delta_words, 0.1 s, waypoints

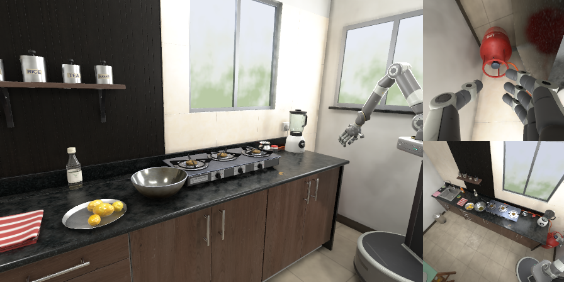R 1182 412 1922, -10 88 46, -98 0 -21, 45, tips 0 -35 176, 30 33 178, 0 33 178, -30 33 178. Base. Camera 1346, 0 21 98, 100 -1 0

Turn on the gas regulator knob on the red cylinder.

R down 54 tipaway 0 close 1t500501500i500500500m500500500r500500500 B500500500
